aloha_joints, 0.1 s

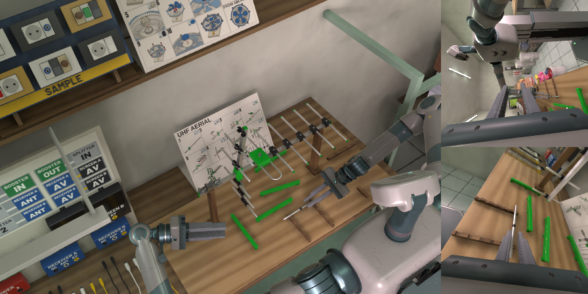R joints 86 50 -131 120 22 -9 -161, 495 -112 42, 22 71 -67, 95 0 31, 17. L joints 30 57 -9 95 150 -107 -153, 422 337 363, -43 -89 -14, 0 15 -99, 34. Torso joints 753. Base. Camera -243 660 1666, 57 -30 -77, -53 -85 -6
[0.518, 0.993, -0.164, 1.662, 2.619, -1.870, -2.678, 0.27, 1.502, 0.871, -2.291, 2.094, 0.388, -0.155, -2.805, 0.13, 0.753, 0.000, 0.000, 0.000]

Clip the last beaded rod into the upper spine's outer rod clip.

[0.517, 0.993, -0.163, 1.663, 2.620, -1.870, -2.678, 0.27, 1.478, 0.870, -2.280, 2.080, 0.367, -0.153, -2.796, 0.13, 0.753, 0.000, 0.000, -0.001]
